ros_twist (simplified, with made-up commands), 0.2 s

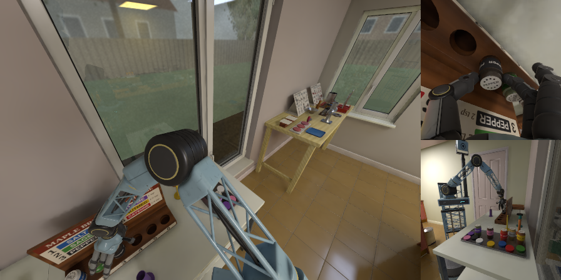R 206 722 103, -4 24 -97, -100 -1 4, 48, tips 0 -37 175, 30 95 176, 0 34 178, -30 96 176. Base. Camera 27 219 929, 81 14 -57, 17 -99 0

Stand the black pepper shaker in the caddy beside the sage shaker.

twist: {linear: {x: 0.000, y: 0.001, z: -0.005}, angular: {x: 0.00, y: 0.00, z: 0.00}}
gripper: {position: 0.048}
thumb: {thumb_x: 0.000, thumb_y: -0.093, thumb_z: 0.024}
index: {index_x: 0.000, index_y: 0.000, index_z: 0.000}
middle: {middle_x: 0.000, middle_y: 0.137, middle_z: 0.045}
ring: {ring_x: 0.000, ring_y: 0.000, ring_z: 0.000}
cmd_vel: {linear: {x: 0.000, y: 0.000}, angular: {z: 0.00}}
